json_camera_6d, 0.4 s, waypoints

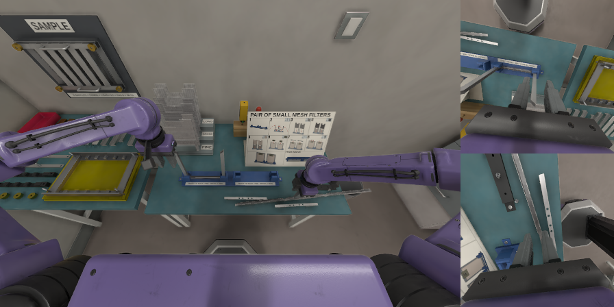R 292 171 672, 0 58 82, 0 82 -58, 21. L -215 31 529, -1 57 82, -100 -1 0, 31. Base. Head 0 55. Camera 1449, 0 -57 -82
{"right": {"position": [0.292, 0.171, 0.672], "rotation": [1.000, 0.002, 0.000, -0.002, 0.817, -0.576], "gripper": 0.021}, "left": {"position": [-0.215, 0.031, 0.529], "rotation": [-0.006, 0.819, -0.574, -1.000, -0.010, -0.004], "gripper": 0.031}, "base": [0.000, 0.000, 0.000], "head": [0.001, 0.959]}

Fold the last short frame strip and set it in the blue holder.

{"right": {"position": [0.310, 0.191, 0.696], "rotation": [0.995, -0.082, 0.062, 0.103, 0.814, -0.572], "gripper": 0.021}, "left": {"position": [-0.216, 0.031, 0.529], "rotation": [-0.006, 0.819, -0.574, -1.000, -0.010, -0.004], "gripper": 0.031}, "base": [0.000, 0.000, 0.000], "head": [0.000, 0.959]}
